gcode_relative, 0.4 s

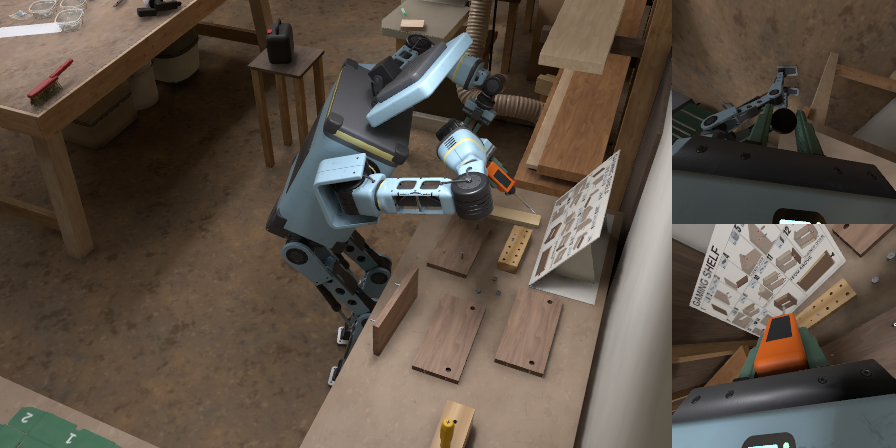R 463 -34 1045, 70 0 -72, -52 -69 -50, 42. L 376 429 873, -41 -24 -88, 88 -36 -31, 30. Base. Camera 294 -1632 2312, -15 72 -68, 99 16 -5

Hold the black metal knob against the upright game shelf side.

T1 G91 G1 X-9.7 Y0.9 Z1.5 A0.3 B-4.6 C0.0 S31.8
T2 G91 G1 X26.3 Y-79.9 Z35.2 A-22.0 B-4.5 C-17.3 S0.4
